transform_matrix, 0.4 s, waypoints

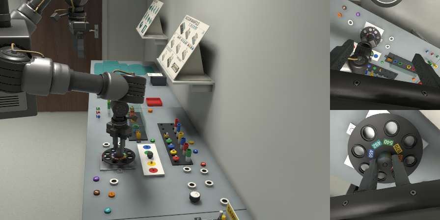R 468 -20 69, 0 0 -100, 56 -83 0, 26. L 313 53 503, 0 0 -100, 0 100 0, 110. Base. Camera 88 -1243 808, 40 83 -39, 91 -41 7
right matrix: 0.830 0.557 0.005 0.468 0.557 -0.830 0.004 -0.020 0.006 -0.001 -1.000 0.069; gripper: 0.026
left matrix: -1.000 0.000 -0.001 0.313 0.000 1.000 -0.001 0.053 0.001 -0.001 -1.000 0.503; gripper: 0.110
base: 0.000 0.000 0.000

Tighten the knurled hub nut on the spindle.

right matrix: 0.942 -0.336 0.005 0.467 -0.336 -0.942 0.001 -0.021 0.005 -0.002 -1.000 0.070; gripper: 0.021
left matrix: -1.000 0.000 0.000 0.312 0.000 1.000 -0.001 0.052 0.000 -0.001 -1.000 0.503
